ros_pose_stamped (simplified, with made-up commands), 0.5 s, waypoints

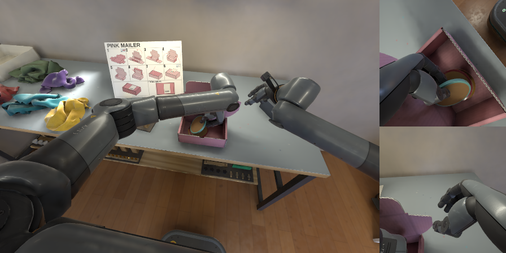R 643 -146 205, 24 52 -82, 91 -42 0, 30, tips 17 23 124, 26 70 125, 6 70 124, -13 40 67. L 599 28 79, 10 66 -75, -11 75 65, 3, tips 17 -36 124, 24 -56 125, 6 -56 125, -14 -43 56. Base. Head 10 50. Camera 126 13 608, 63 11 -77, 17 -98 0
right_pose: {position: {x: 0.6428, y: -0.1460, z: 0.2051}, orientation: {x: -0.804, y: -0.514, z: -0.253, w: 0.161}}
right_gripper: {position: 0.0300}
right_thumb: {thumb_x: 0.0170, thumb_y: 0.0235, thumb_z: 0.1235}
right_index: {index_x: 0.0256, index_y: 0.0703, index_z: 0.1247}
right_middle: {middle_x: 0.0056, middle_y: 0.0697, middle_z: 0.1244}
right_ring: {ring_x: -0.0131, ring_y: 0.0402, ring_z: 0.0671}
left_pose: {position: {x: 0.5987, y: 0.0278, z: 0.0792}, orientation: {x: -0.037, y: 0.934, z: 0.350, w: 0.065}}
left_gripper: {position: 0.0032}
left_thumb: {thumb_x: 0.0168, thumb_y: -0.0362, thumb_z: 0.1236}
left_index: {index_x: 0.0243, index_y: -0.0561, index_z: 0.1249}
left_middle: {middle_x: 0.0056, middle_y: -0.0557, middle_z: 0.1248}
left_ring: {ring_x: -0.0135, ring_y: -0.0426, ring_z: 0.0564}
base: {forward: 0.0000, left: 0.0000, turn_left: 0.000}
head: {pan: 0.174, tilt: 0.874}

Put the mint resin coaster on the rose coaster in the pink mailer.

right_pose: {position: {x: 0.6429, y: -0.1459, z: 0.2052}, orientation: {x: -0.804, y: -0.514, z: -0.253, w: 0.161}}
right_gripper: {position: 0.0304}
right_thumb: {thumb_x: 0.0169, thumb_y: 0.0232, thumb_z: 0.1236}
right_index: {index_x: 0.0255, index_y: 0.0702, index_z: 0.1243}
right_middle: {middle_x: 0.0056, middle_y: 0.0694, middle_z: 0.1245}
right_ring: {ring_x: -0.0131, ring_y: 0.0406, ring_z: 0.0670}
left_pose: {position: {x: 0.5987, y: 0.0251, z: 0.0769}, orientation: {x: -0.035, y: 0.933, z: 0.352, w: 0.068}}
left_gripper: {position: 0.0000}
left_thumb: {thumb_x: 0.0180, thumb_y: -0.0485, thumb_z: 0.1198}
left_index: {index_x: 0.0233, index_y: -0.0494, index_z: 0.1225}
left_middle: {middle_x: 0.0056, middle_y: -0.0492, middle_z: 0.1218}
left_ring: {ring_x: -0.0134, ring_y: -0.0426, ring_z: 0.0563}
